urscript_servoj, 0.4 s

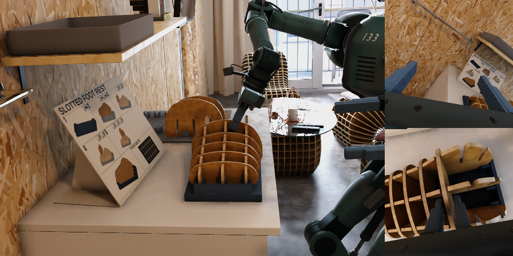R joints 109 20 -112 112 -105 75 106, 462 -54 142, 44 -9 -89, -19 -98 0, 18. L joints -10 32 69 119 -86 74 -12, 354 508 297, 97 -23 -7, -19 -92 35, 110. Torso joints 312. Base. Camera 646 1229 546, -4 -95 -30, -100 6 -5
servoj([1.9110, 0.3430, -1.9599, 1.9537, -1.8371, 1.3102, 1.8536]) # right
rq_move(214) # right
servoj([-0.1663, 0.5635, 1.2039, 2.0821, -1.5002, 1.2854, -0.2067]) # left
rq_move(0) # left
set_torso([0.312])
set_base([0.000, 0.000, 0.0000])

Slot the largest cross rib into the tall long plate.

servoj([1.9725, 0.3948, -1.9068, 1.9664, -1.7623, 1.3451, 1.7873]) # right
set_base([0.000, 0.000, -0.0001])
